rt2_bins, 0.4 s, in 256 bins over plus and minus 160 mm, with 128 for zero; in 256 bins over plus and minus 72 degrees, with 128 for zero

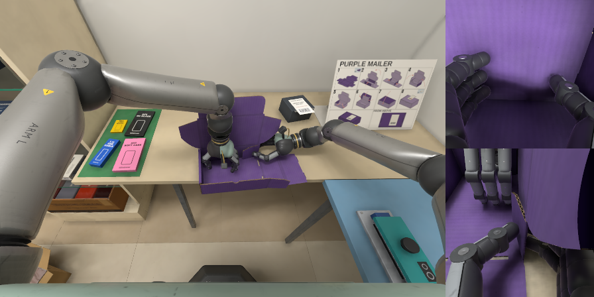R 577 -130 39, -6 95 -31, 99 9 8, 5, tips 0 -10 141, 23 15 145, 0 13 145, -23 11 144. L 523 4 17, -1 -1 -100, -7 100 -1, 73, tips 0 45 144, 23 -42 146, 0 -46 146, -23 -44 146. Base. Head 0 50. Camera 129 -2 593, 64 0 -77, 0 -100 0

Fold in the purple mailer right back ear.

0 125 123 128 128 128 128 231 128 124 129 128 132 128 128 131 128 128 132 128 128 128 128 128 128 128 111 128 128 128 128 128 128 128 128 128 128 128 128 128 128 128 128 128
